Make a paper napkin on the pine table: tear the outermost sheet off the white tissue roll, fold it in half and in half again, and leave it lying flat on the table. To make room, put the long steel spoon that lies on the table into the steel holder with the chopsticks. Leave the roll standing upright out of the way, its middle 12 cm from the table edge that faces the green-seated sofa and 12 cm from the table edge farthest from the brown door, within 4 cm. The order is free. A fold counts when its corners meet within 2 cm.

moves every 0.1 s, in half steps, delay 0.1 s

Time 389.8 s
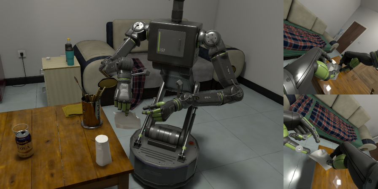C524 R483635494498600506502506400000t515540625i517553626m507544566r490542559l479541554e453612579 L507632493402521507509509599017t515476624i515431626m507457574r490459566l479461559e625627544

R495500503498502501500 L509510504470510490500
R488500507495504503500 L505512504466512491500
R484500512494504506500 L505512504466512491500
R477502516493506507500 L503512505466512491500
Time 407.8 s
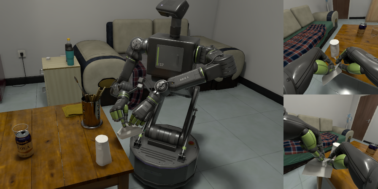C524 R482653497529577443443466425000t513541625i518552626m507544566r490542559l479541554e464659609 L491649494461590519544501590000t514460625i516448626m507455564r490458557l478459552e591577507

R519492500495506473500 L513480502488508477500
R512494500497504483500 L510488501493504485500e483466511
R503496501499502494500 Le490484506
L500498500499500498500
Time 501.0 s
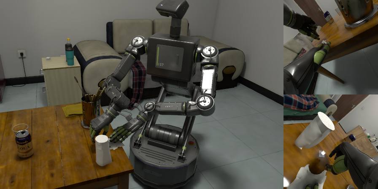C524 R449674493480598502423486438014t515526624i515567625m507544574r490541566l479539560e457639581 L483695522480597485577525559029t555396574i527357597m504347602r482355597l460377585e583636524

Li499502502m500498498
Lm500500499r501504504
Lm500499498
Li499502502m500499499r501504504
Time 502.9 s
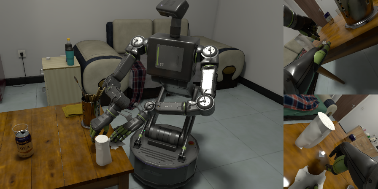C524 R449674493480598502423486438014t515526624i515567625m507544574r490541566l479539560e457639581 L482694522479597484577526559024t555396574i526363603m504351606r483361604l460377585e584636523

L502474503i499502502r500501502
L505470504m500502501e502482487
L512474509i500502502m500501500
L512486509i500502502m500501500r500499499
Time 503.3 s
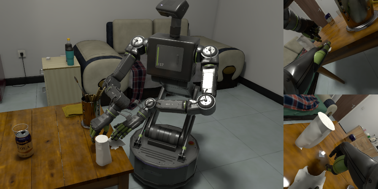C524 R449674493480598502423486438014t515526624i515567625m507544574r490541566l479539560e457639581 L483689523480597485577525559020t555396574i525365606m504356611r484363606l460377585e584633522

Lm500502501r500498498
Lm500501501
hold
R502496503500498500500
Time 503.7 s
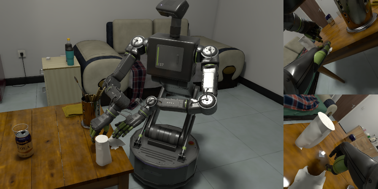C524 R449674493480598502423486438014t515526624i515567625m507544574r490541566l479539560e457639581 L484688524480597485577525559019t555396574i525367608m504357611r483361605l460377585e585632521

R507494507500496500500 L501500502
R511490514501492497500 L500504500
R515486521501488494500 L500508500
R520482528501484494500 L498510501
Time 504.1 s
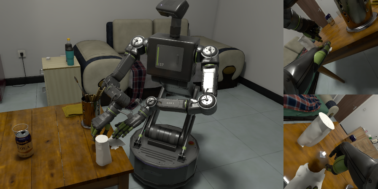C524 R451673495482598502426487434014t515526624i515567625m507544574r490541566l479539560e456639583 L484689523480597485577525559019t555396574i525367608m504357612r483361604l460377585e585633521

R526482534501480494500 L498512501
R526482534501480494500 L500508500
R522482529503482493500 L500504500
R517486520502486496500 L501502502
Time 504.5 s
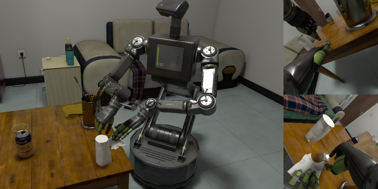C524 R456669502486599500436491424014t515526624i515567625m507544574r490541566l479539560e451641589 L484691523480597485577525559019t555396574i525367608m504357612r483361604l460377585e585634522

R511490514501490497500
R505494509
R504496502
R503498501
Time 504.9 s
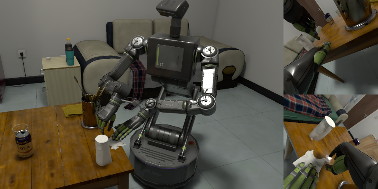C524 R458668504488599500440493420014t515526624i515567625m507544574r490541566l479539560e449642592 L484691524480597485577525559019t555396574i525367608m504357612r483361604l460377585e584634522

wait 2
L500500500
L500502500
L501504502
L501504502
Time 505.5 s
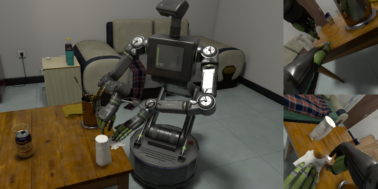C524 R458668504488599500440493420014t515526624i515567625m507544574r490541566l479539560e449642592 L484692524480597485577525559019t555396574i525367608m504357612r483361604l460377585e584635523

L503506501
L502506499
hold
L500504500
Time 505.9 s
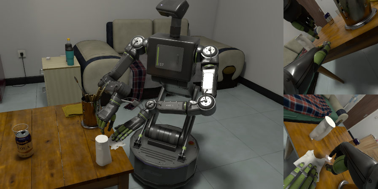C524 R458668504488599500440493420014t515526624i515567625m507544574r490541566l479539560e449642592 L484693524479597485577526559020t555396574i525367607m504355610r483361604l460377585e585635523

L501504502
hold
L503504501i500500501
hold
Li500499500
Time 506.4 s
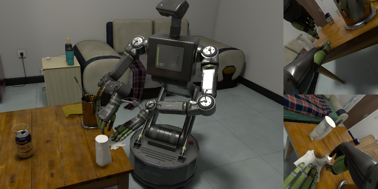C524 R458668504488599500440493420014t515526624i515567625m507544574r490541566l479539560e449642592 L484693523479596484576526559021t555396574i525366607m504354609r483361604l460377585e585636523

Li501498498
hold
Rt506505500i502503500m499497499r500498499l501499500 L503504501
Rt505503501i501505501m499500503r499500503l501501503 Li500498498
Rt504503501i501506501l500500503 L503504501
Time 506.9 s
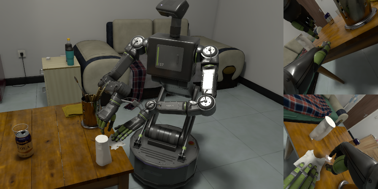C524 R458668504488599500440493420013t516527624i516568625m506543574r490540566l479539560e449642592 L484693523479596484576526559022t555396574i525365606m504354609r483361604l460377585e585636523

Rt504504501i502506501m500501503r499500503
Rt504506500i502506501m500501503r499500503l500500503 L503506501i500498498
Rt504507499i502506500m500501503r499501503l500500503
Rt503506499i502506500m499501503r499501503
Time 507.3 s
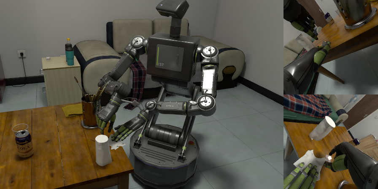C524 R458668504488599500440493420012t523532626i518576627m506543578r489540570l478539563e449642592 L484693523479596484576526559022t555396574i525364605m504353608r483361604l460377585e585636523

Rt503504499i502506500m500501503r499501503l500501503 Li500498498
Ri501506500m500501503r500501503l500501503
Rt502501500i500506500m500501503r500501503l500501503 L501506502
Rt502500500i500506500m500502503r500501503l500501503
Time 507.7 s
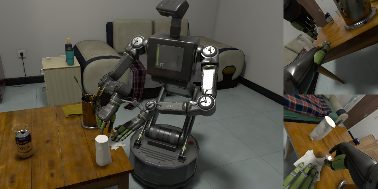C524 R458668504488599500440493420011t526538624i520584627m505545582r488541574l478540567e449642592 L484694523479596484576527559023t555396574i525363604m504353608r483361604l460377585e585636524

Rt502500500i500505500m500502503r500501503l500501503
Rt502500500i501505500m500502503r500501503l500501503 L503504501
Ri500504500m500502503
Rt507505499i501509498m500502506r500501502
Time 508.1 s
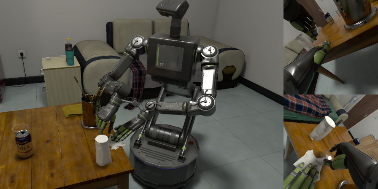C524 R458668504488599500440493420015t528538624i520591627m505547586r488542578l477541571e449642592 L484694523479596484576527559024t555396574i525362604m504352607r483361604l460377585e585636524

Rt529520488i502525491m499511523r500503513l500502505
Rt537538473i504536483m499555537r500530537l497511520
Rt524549460i505539475m498589518r498578532l489547530
Rt500546461i504525480m500588489r495592505l481572511
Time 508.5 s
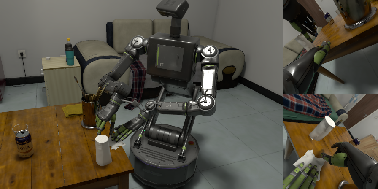C524 R458668504488599500440493420018t558557613i523617618m504564615r489549598l477544580e449642592 L484694523479596484576527559024t555396574i525362604m504352607r483361604l460377585e585636524

Rt492528475r494564484l483564492
Rt491512490i501505494m501517486r496523485l494531486
Rt493504499m501505494r498508492l501509493
Ri499498502m500499501r501495504l503499501
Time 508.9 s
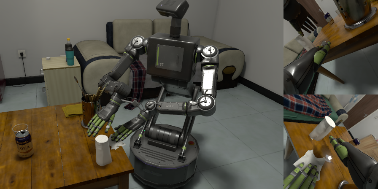C524 R458668504488599500440493420030t560602574i527642598m504651605r483639604l458618591e449642592 L484694523479596484576527559024t555396574i525362604m504352607r483361604l460377585e585636524

Ri498499502m500495505r502495504l504499501 L503506501
Ri497499502m499495505r502495504l504499501
Rt499500500i498498502m499495505r502495504l504499501
Ri499498503m500495505r501495504
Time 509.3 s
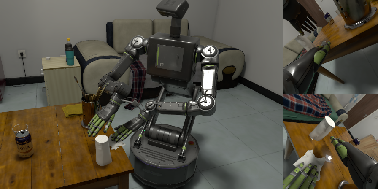C524 R458668504488599500440493420027t556603575i525642599m504648608r485635606l463617591e449642592 L484694523479596484576527559024t555396574i525362604m504352607r483361604l460377585e585636524

Ri500498502m500495505r501495504l501499502 L503506501
Ri500498502m500495504r500495504l500499502
Rm500495504r500495504
Ri500498502m500494504r500494503l501498502
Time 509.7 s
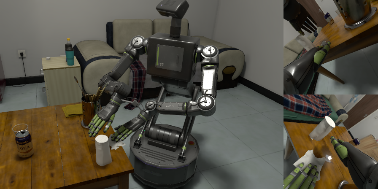C524 R458668504488599500440493420022t555603575i524639602m504642613r486629611l465617592e449642592 L484694523478596484576527559024t555396574i525362604m504352607r483361604l460377585e585636524

Ri500498502m500494504r501494503l501497503 L503506501
Rm500494504r501494503l501497503
Ri500498502m500494504r501494503l500497503
Rm500494503r500494503l500496503
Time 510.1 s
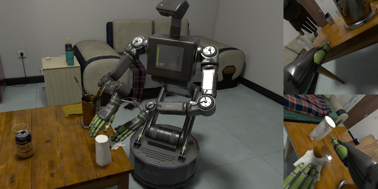C524 R458668504488599500440493420017t555603575i524637604m504635618r487622616l466614596e449642592 L484694523478596484576527559024t555396574i525362604m504352607r483361604l460377585e585636524

Ri500498502m500495503r500494503
R504500502m500496502r500494502 L503508501
R507502503502500499500i500498502m500497502r500495502l501498501
R515506505m500498501 L503506501
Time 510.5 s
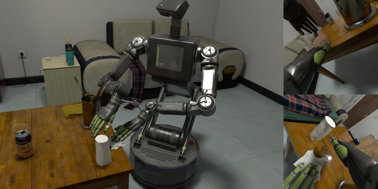C524 R458668504488599500440493420013t555603575i524635606m504628622r487614619l466610598e449642592 L484694523478596484576527559024t555396574i525362604m504352607r483361604l460377585e585636524

R520510506502500499500i499498502l500498501 Lm500505505
R525512510503500498500l500498501
R528514511i500498502l500498501
R530516510502498496500i500496503l500498501
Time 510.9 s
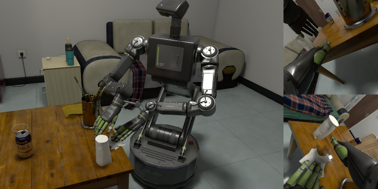C524 R462670506489599502440495420011t555603575i523633608m504626623r487611620l467607600e451643592 L484694523478596484576527559024t555396574i525362603m504351606r483360604l460377585e585636524

R530516510i500496503l500498501
R527512509501500497500l500498501
R522510510503500498500i500498502l500498501 L503506501
R516508507l500498501
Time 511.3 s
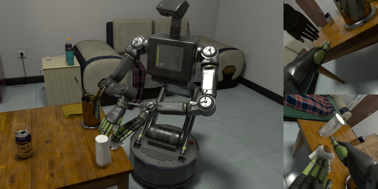C524 R469674508491600503440497420009t555603575i523628612m504626623r487611620l467605601e454646592 L484694523478596484576527559024t555396574i525362603m504351606r483360604l460377585e585636524

R509506504i500498502
Ri500498502l501498501
Ri500496503
Ri499496503l500498501
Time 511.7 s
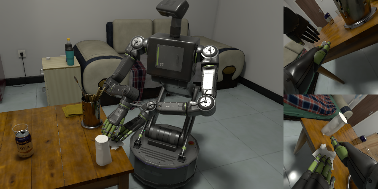C524 R471675509492600504441499420007t555603575i523626614m504626623r487611620l467602602e455646592 L484694523478596484576527559024t555396574i525362603m504351606r483360604l460377585e585636524

Rl500498501
Ri499496503l500498501
Ri500495503l500498501
Rl500498501
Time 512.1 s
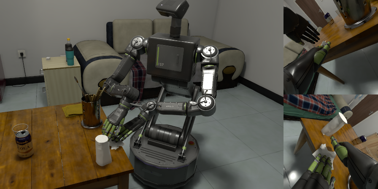C524 R471675509492600504441499420004t555603575i522620618m504626623r487611620l468600603e455646592 L484694523478596484576527559024t555396574i525362603m504351606r483360604l460377585e585636524

Lm500505505
R503498501i500496502l500498501
R505502504i500495502e496498500
R510504508i500496502 Lm500504504
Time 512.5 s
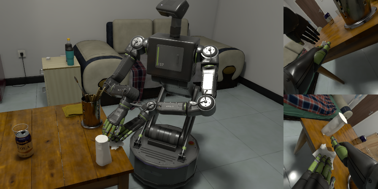C524 R471675509492600504441499420002t555603575i522615620m504626623r487611620l468598605e455646592 L484694523478596484576527559025t555396574i525362603m504351606r483360603l460377585e585636524

R513508513499502498500i500498501
R518510517i500498501
R517512516 L503506501
R513514513
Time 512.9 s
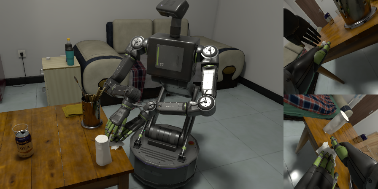C524 R474677512493600504440499420000t555603575i522611622m504626623r487611620l468597605e455648594 L484694524478596484576527559025t555396574i525362603m504351606r483360603l460377585e585637524

R507514507
R502514503
R501512502
R500508500
